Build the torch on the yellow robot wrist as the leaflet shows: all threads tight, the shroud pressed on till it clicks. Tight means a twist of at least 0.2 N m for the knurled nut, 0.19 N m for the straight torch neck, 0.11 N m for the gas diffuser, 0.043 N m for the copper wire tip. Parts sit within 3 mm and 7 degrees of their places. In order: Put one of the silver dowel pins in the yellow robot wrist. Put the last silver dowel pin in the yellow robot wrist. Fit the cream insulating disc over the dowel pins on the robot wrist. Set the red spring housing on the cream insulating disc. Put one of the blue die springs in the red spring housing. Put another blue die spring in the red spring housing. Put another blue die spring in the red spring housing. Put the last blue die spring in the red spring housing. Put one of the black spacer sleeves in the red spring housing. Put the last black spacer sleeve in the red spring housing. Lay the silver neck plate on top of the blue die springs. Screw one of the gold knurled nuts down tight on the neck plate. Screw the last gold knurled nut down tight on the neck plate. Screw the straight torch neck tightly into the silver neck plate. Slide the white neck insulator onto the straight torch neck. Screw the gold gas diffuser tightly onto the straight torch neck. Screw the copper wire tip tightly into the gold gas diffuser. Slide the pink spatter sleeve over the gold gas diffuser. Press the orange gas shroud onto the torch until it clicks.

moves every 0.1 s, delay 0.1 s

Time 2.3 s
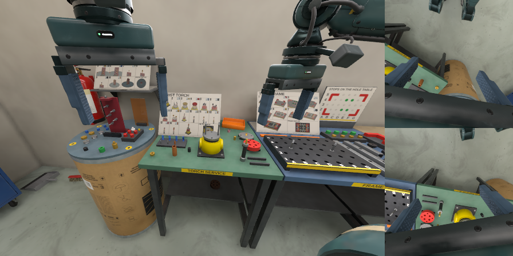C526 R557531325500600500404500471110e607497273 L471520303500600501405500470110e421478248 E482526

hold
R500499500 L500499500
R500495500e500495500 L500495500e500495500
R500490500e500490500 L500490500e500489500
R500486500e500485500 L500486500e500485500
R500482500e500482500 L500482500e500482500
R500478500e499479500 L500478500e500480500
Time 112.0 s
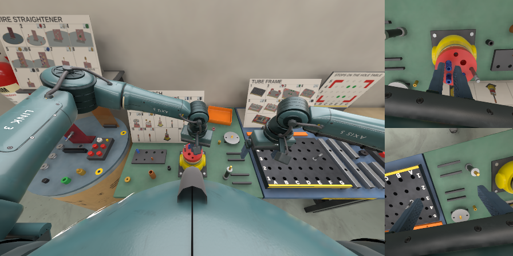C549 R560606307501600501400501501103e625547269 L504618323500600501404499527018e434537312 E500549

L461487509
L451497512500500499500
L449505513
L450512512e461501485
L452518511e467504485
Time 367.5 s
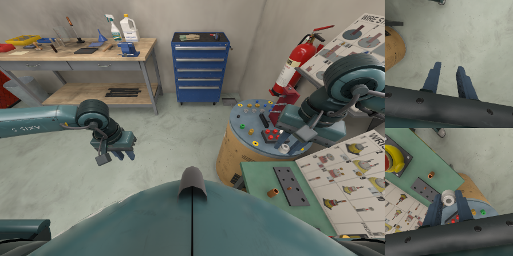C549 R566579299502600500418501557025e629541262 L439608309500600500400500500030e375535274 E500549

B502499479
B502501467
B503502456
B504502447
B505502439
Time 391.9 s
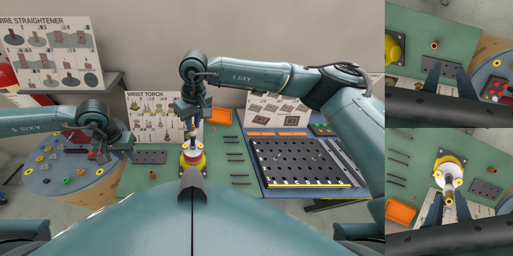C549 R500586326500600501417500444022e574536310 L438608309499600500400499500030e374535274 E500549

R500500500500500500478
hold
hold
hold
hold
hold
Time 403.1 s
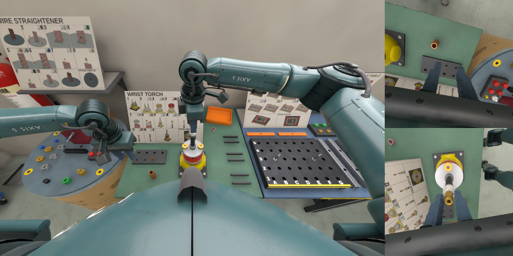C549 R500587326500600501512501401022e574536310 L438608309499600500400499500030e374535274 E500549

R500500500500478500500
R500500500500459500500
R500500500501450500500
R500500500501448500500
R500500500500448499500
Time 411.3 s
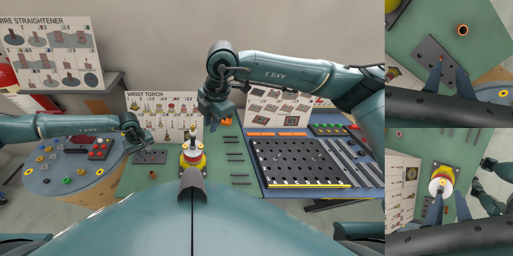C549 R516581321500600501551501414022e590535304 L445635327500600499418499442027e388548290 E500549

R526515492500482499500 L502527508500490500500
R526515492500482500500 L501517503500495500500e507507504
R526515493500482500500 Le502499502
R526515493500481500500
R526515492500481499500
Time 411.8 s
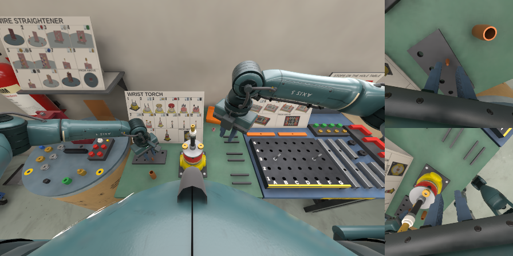C549 R531590317500600501577501437022e603539296 L446646331499600500429499430027e393554293 E500549

R526515492500482499500
R525515492500482500500
R526515493500482500500
R526515493500482500500
R526514493500482499500
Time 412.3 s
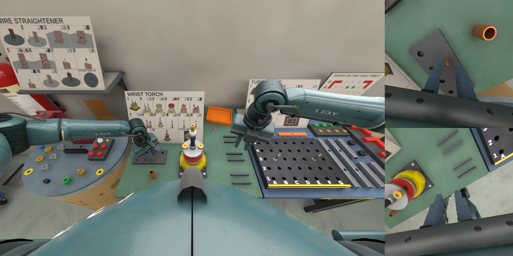C549 R545598312500600501595501468022e615542284 L446646331500600500428500430027e393553293 E500549

R526515492500482499500
R525515493500482500500
R523513493500483500500e514498477
R514508496500490500500e508495487
Re502497497
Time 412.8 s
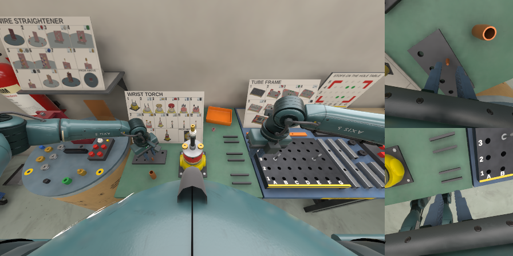C549 R559606308500600501600500502022e624543271 L446646331500600500428500430027e393553293 E500549

R500500500
hold
L500501501
L500508501
L500516502
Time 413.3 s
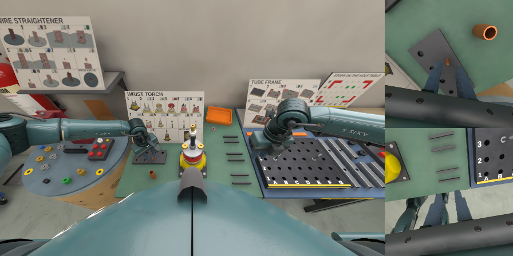C549 R560607308500600501600500504022e625542270 L446646331500600500429500430027e393553293 E500549

L500519502
L501517502
L500513501
L500508500
hold
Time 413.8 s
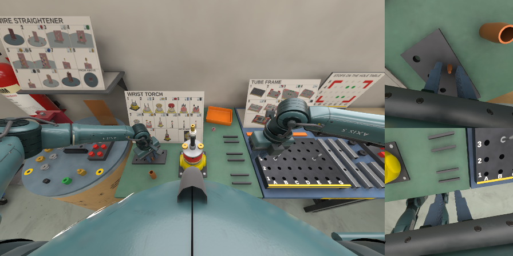C549 R560607308500600501600500504022e625542270 L446655332499600500428499430027e396558294 E500549

hold
hold
L500500501500500500473
hold
L500500500
hold
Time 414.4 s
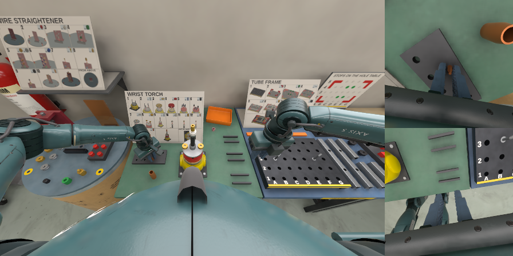C549 R560607308500600501600500504022e625542270 L446656332499600500428499430010e396559294 E500549

hold
hold
hold
hold
L500493500500499500500
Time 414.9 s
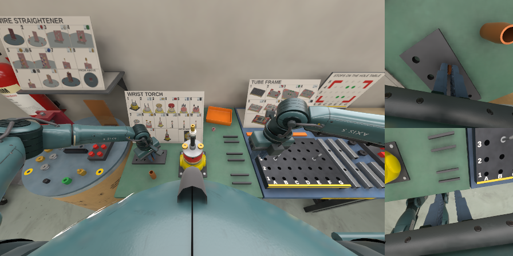C549 R560607308500600501600500504022e625542270 L446656332499600500428499430008e396559294 E500549

L501485500500498500500
L505479500500493500500
L509474498500488500500
L514469498500484500500
L518467498500482500500
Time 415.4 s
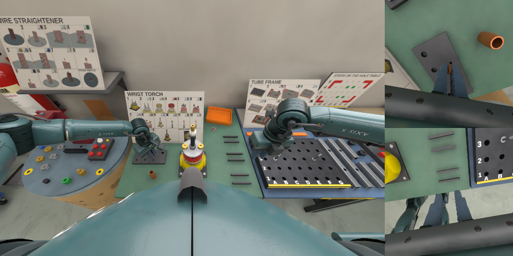C549 R560607308500600501600500504022e625542270 L449645331500600500439500421008e394555294 E500549

L521466498500481500500
L521466498499481500500
L520466498499482500500
L520466498500481500500e508485509
L521466498500481500500
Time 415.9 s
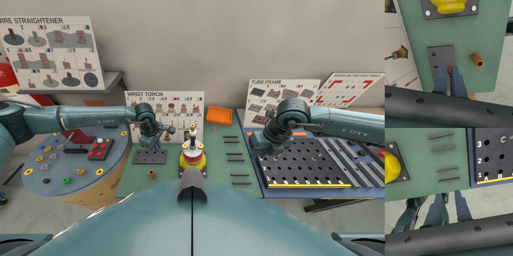C549 R560607308500600501600500504022e625542270 L460626330500600500471500404007e396549297 E500549

L521466498499482500500
L521466498499481500500
L521467497500481501500
L522467498500481501500
L522468498500481500500
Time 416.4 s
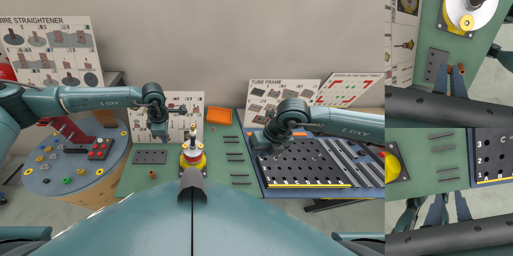C549 R560607308500600501600500504022e625542270 L472607329499600500507500400007e402541302 E500549

L523468498500481500500
L523468498500482500500
L524468498500482500500
L524468498500481500500
L524469498500481500500
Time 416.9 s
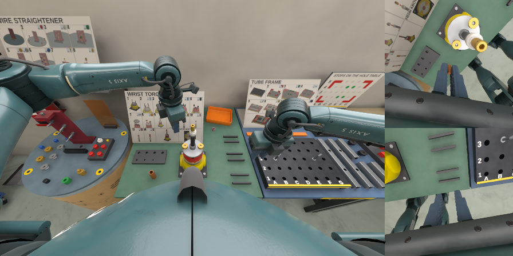C549 R560607308500600501600500504022e625542270 L485589328500600500542501409007e412533307 E500549

L525471498500481500500
L528478497500482500500
L529485497500484500500
L518493498500491500500
hold
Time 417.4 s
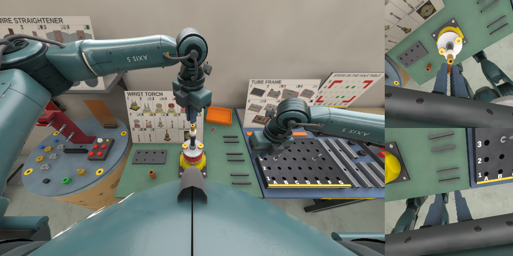C549 R560607308500600501600500504022e625542270 L500576326499600500569501428007e425526311 E500549

L500500501
hold
R501500500 L500500500
L500501499
L499505500
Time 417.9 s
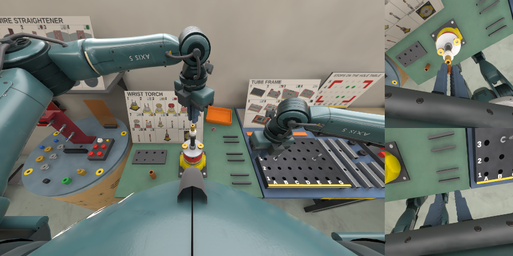C549 R560607308500600501600500504022e625542270 L500576327500600500570501428007e427525311 E500549

L499510501
L499509501
L500506501
L500504500500499500500
L500504500
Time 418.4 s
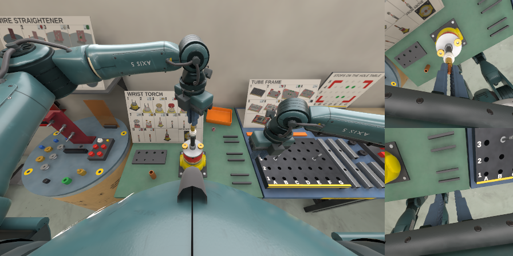C549 R560607308500600501600500504022e625542270 L500580327500600500570500428007e426527311 E500549

L500503500
L500503500
L500504500
L500504500
L501504500
hold
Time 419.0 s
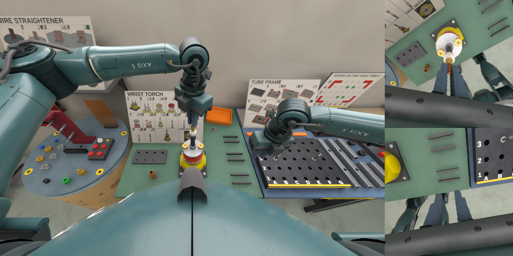C549 R560607308500600501600500504022e625542270 L500581327499600500570501429008e427528311 E500549

L501502501
hold
L501502501500504500500
L501502501500522500500
L501502501500541499500
L502502501500550499500
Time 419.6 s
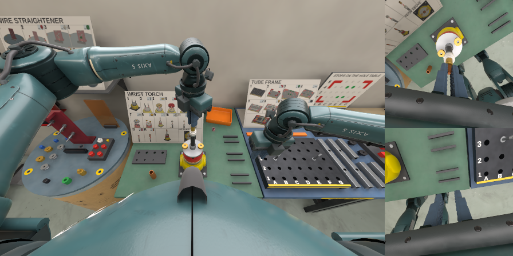C549 R560607308500600501600500504022e625542270 L500581327499600500559501420007e427528311 E500549

L502502500500551500500e500499500
L502502500500551499500
L502502500499552499500
L502502500499552500500
L502502499500552500500
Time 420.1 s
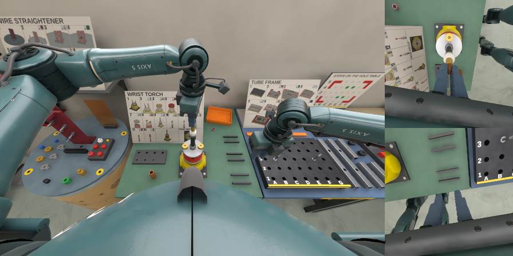C549 R560607308500600501600500504022e625542270 L500581327499600500468500405007e427529311 E500549

L502502499500552499500
L501502499499552500500
L501502498499552500500
L501502498499552500500
L501502498499552500500
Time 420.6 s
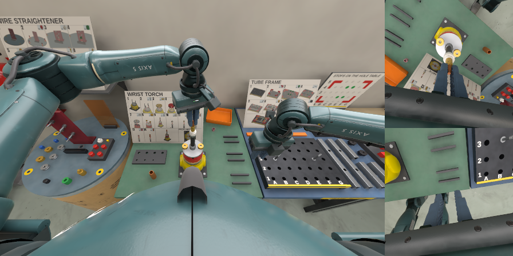C549 R560607308500600501600500504022e625542270 L500581327499600501404500473007e426531311 E500549

L500502498499552500500
L500502498499551500500
L500502498499551500500
L500502498499552500500
L499502499499549501500e500500500
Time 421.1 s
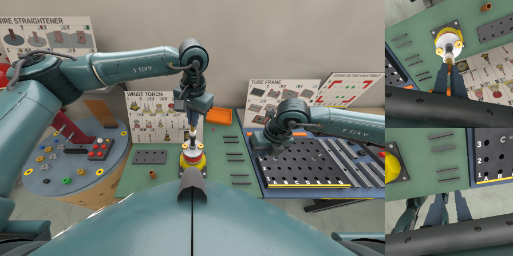C549 R560607308500600501600500504022e625542270 L500581327500600501424499565007e426532311 E500549

L499502499500530501500
L499502499500511500500
hold
hold
L499502499499500501510
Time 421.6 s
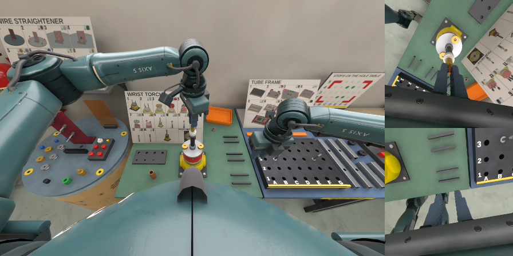C549 R560607308500600501600500504022e625542270 L500581327500600501461499592007e426532311 E500549

L499502499499500501509
L499502500500500500500
hold
L500500500500496500500
L500499500500477500500
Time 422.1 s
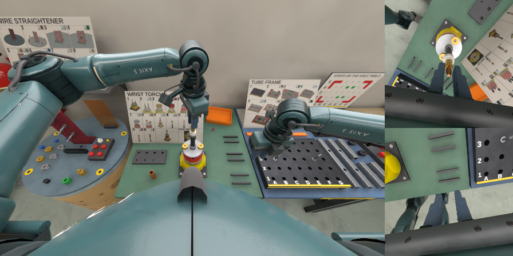C549 R560607308500600501600500504022e625542270 L500582327500600500461499592016e427532311 E500549

L500499500500457500500
L500500500500449500500
L500500500500447500500
L500500500500447500500
L500500500500447500500
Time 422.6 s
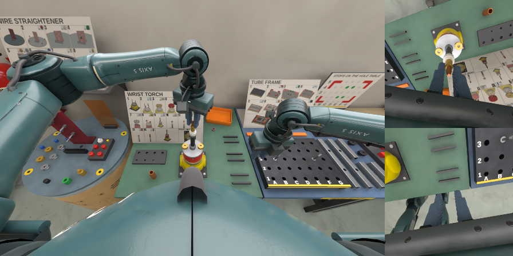C549 R560607308500600501600500504022e625542270 L500582327500600500409500541016e427532311 E500549

L500499500500447500500
L500499500500446500500
L500500500500447500500
L500500500500447501500e501495500
L500500500500447501500
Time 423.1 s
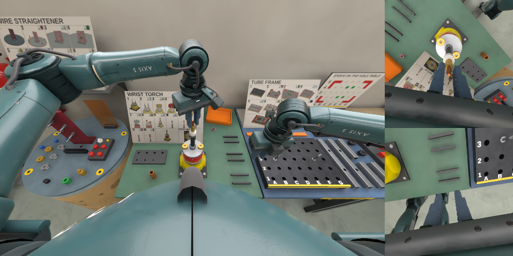C549 R560607308500600501600500504022e625542270 L500582327500600500417500444016e426531311 E500549

L500499500500447500500
L500500500500447500500
L500500500500446500500
L500500500500446500500
L500500500501447500500
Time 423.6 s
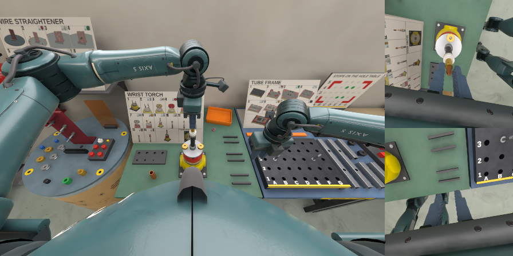C549 R560608308500600501600500504022e625542270 L500582327499600500505500400016e427530311 E500549

L500500500501447500500
L500499500500447500500
L500499500500447500500e500493499
L500500500500447501500
L500500499500447500500
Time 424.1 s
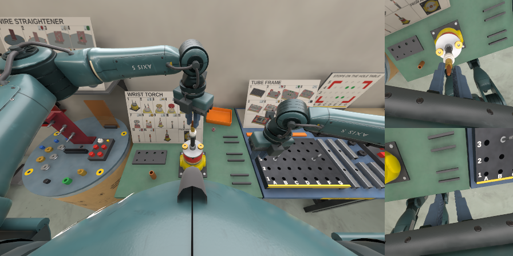C549 R560607308500600501600500504022e625542270 L500581327500600501587500451016e426527311 E500549

L500499500500447500500
L500499500500446500500
L500500500500447500500
L500500500500447500500
L500500500500446500500
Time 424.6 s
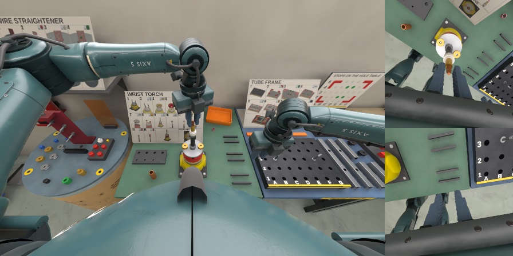C549 R560607308500600501600500504022e625542270 L500581327500600501587500549016e426525311 E500549

L500500500500447500500
L500499500500451501500
L500499500500469501500
hold
hold
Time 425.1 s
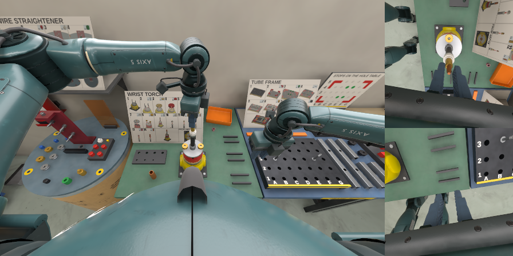C549 R560607308500600501600500504022e625542270 L500581327499600501518499598016e427523311 E500549

L500500500499500499484
hold
L500500500500500500500
hold
L500501500500504500500
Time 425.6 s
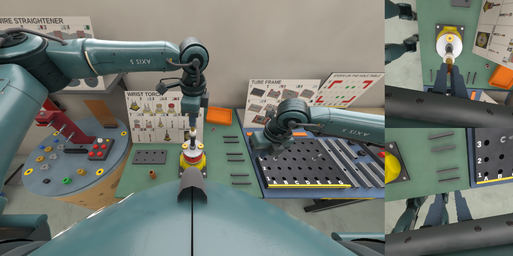C549 R560607308500600501600500504022e625542270 L500581327500600500517500599008e427523310 E500549

L500501500500523500500
L500501500500543500500
L500501500500551500500
L500501500500553500500
L500501500500554500500
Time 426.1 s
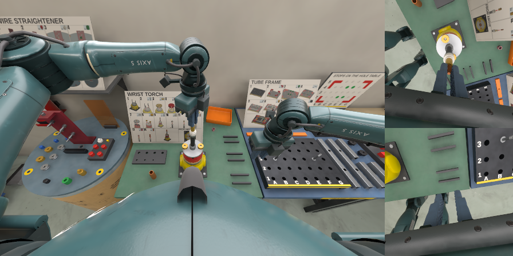C549 R560607308500600501600500504022e625542270 L500581327499600500565500576008e427525311 E500549

L500501500500554500500
L500501500500553499500
L500501500500553499500
L500501500500553500500e500500500
L500501500500553500500
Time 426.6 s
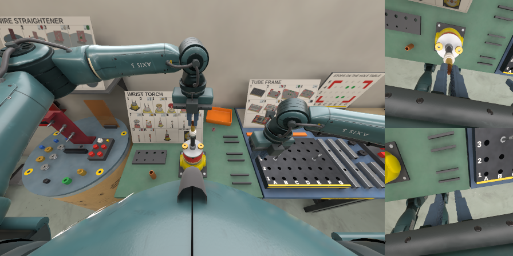C549 R560607308500600501600500504022e625542270 L500581327500600500599500484008e426527311 E500549

L500501500500553500500
L500501500500553500500
L500501500499553500500
L501501500499554500500
L501501500500554500500
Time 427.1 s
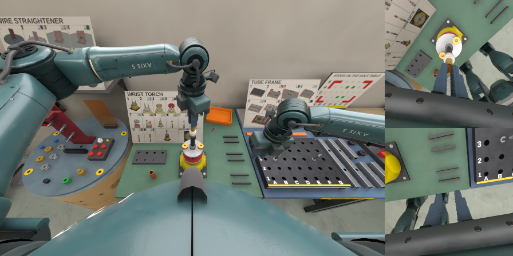C549 R560607308500600501600500504022e625542270 L500581327499600500538501408008e426528311 E500549

L500501500500553499500
L500501500499553499500
L501501500500553500500
L501501500500553500500
L500501500499553500500
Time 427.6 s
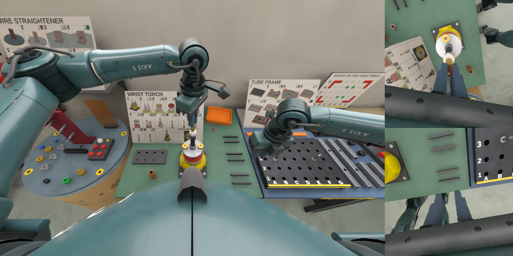C549 R560607308500600501600500504022e625542270 L500581327499600501441500419008e427530311 E500549

L500501500499553500500e500500500
L500501499500554500500
L500501499500553500500
L500501500499553500500
L500501500499553500500
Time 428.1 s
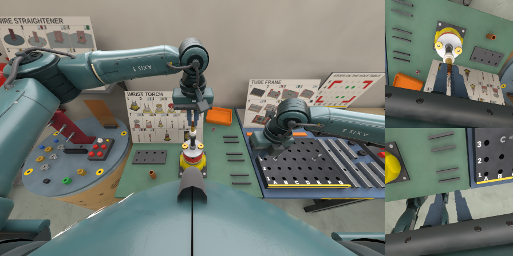C549 R560607308500600501600500504022e625542270 L500581327500600501400500508008e426531311 E500549

L500501499500553500500
L500501500500554500500
L500501500500550500500
L500501500500530500500
L500501500500510500500
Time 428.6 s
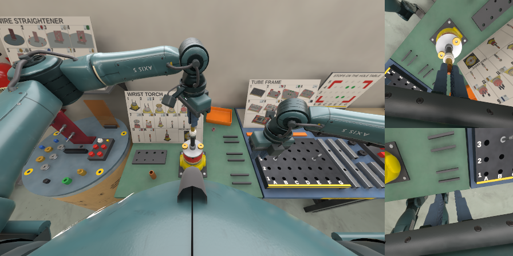C549 R560607308500600501600500504022e625542270 L500581327500600501453499588008e427532311 E500549

hold
hold
L500501500500500500510
L500501500500500500508
hold
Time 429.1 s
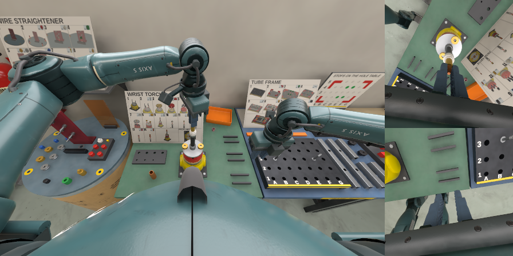C549 R560607308500600501600500504022e625542270 L500581327500600501461499592009e427532311 E500549

hold
L500499500500487500500
L500499500500466500500
L500500500500452500500
L500500500500447500500
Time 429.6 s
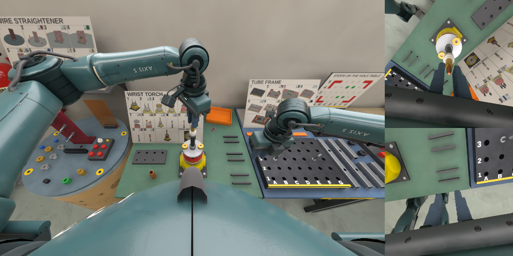C549 R560607308500600501600500504022e625542270 L500581327500600501440499580016e427532311 E500549

L500500500500447500500e501496500
L500500500500447500500
L500500500500447500500
L500500500500447500500
L500500500500447500500
